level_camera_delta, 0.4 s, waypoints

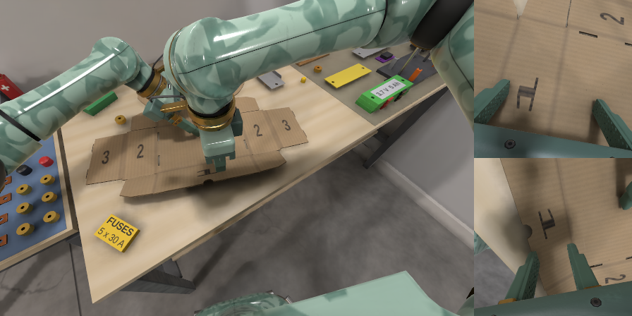R -38 335 234, -1 100 7, -23 -7 97, 38. L -116 390 410, 56 82 13, 22 0 -97, 110. Base. Camera 409, 0 82 57, 100 0 0

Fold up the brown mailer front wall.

R514546445511500503462 L501519499499501503500 B500500500
